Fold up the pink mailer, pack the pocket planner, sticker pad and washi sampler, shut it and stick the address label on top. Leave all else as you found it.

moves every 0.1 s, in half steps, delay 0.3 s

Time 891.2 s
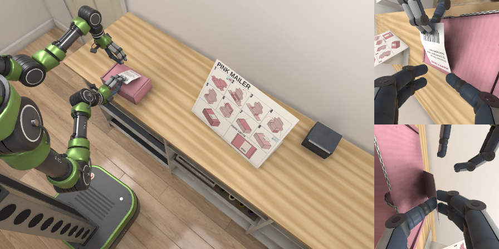C562 R421753444555516582509401513000t500494644i512506646m488506646e402717315 L421745467561568459443573538028t500523646i512478646m488478646e343701416

R496512496477500517500 L542510471
R498512498477500515500 L536508474
R498508498477500515500 L530510476
R498506498483500511500 L521518483
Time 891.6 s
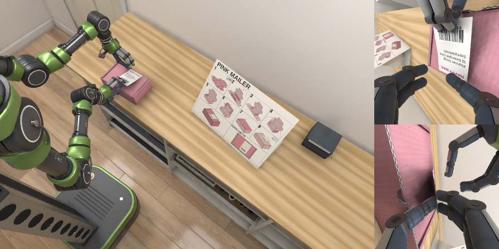C562 R420756443553531579517405525000t500494644i512506646m488506646e401717317 L431748461561568459443573538028t500523646i512478646m488478646e347700415

L511530489
L502536494
L500536498
L498530498
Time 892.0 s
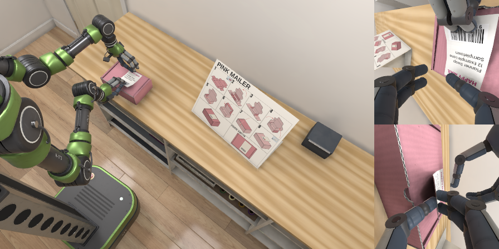C562 R420757443551540576523409533000t500494644i512506646m488506646e401717320 L434751459561568459443573538028t500523646i512478646m488478646e349700414

L498520500
L498516498
L498514498
hold
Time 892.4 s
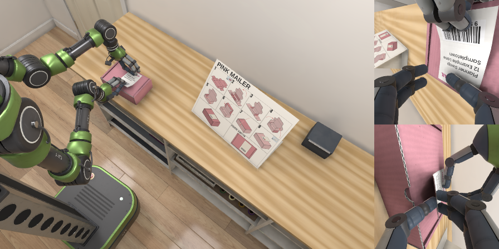C562 R420757443551541576523409534000t500494644i512506646m488506646e401717320 L434756459561568459444573538027t500522645i512478646m488478646e349700414

L500508498t500504501
Lt500506502
Lt500507502
Lt500508502
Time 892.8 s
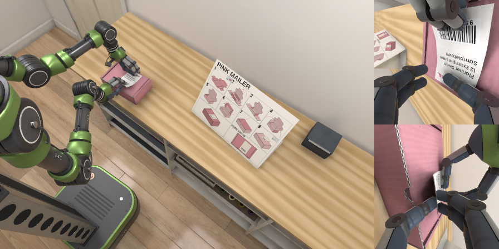C562 R420757443551541576523409534000t500494644i512506646m488506646e401717320 L434757459561568459443573538023t500518644i512478646m488478646e349700414

Lt500509503
R500496500t500510496i500489495m500488495 L500508496t500510503
R502494500t500501500i500499500m500499500 L500514496500500500500t500511503
R502490502t500499500i500501500m500501500 L500516496t500512503
R504490502t500497500i500503500m500503500 Lt500513503
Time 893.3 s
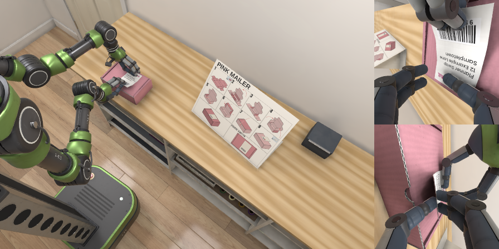C562 R420757443551541576523409534000t500494645i512506646m488506647e401717320 L434757459561568459443573538024t500519644i512478646m488478646e349700414

R504490504t500496499i500504499m500504499 Lt500515504
R504490504t500491500i500508500m500509500 L502514496t500516504
R504490504t500482500i500515501m500516500 Lt500518504
R504490502t500481500 Lt500519504
